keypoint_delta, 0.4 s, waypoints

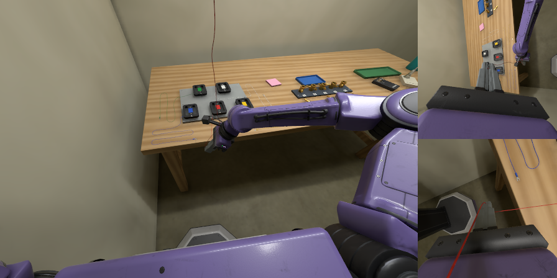R 0 495 329, -49 87 2, 3 0 100, 0. L -9 -65 276, 40 69 60, -12 69 -71, 3. Camera 537, 0 79 61, 100 0 0

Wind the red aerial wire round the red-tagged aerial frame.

R499500499500499494500499503 L500500499500496504499503497
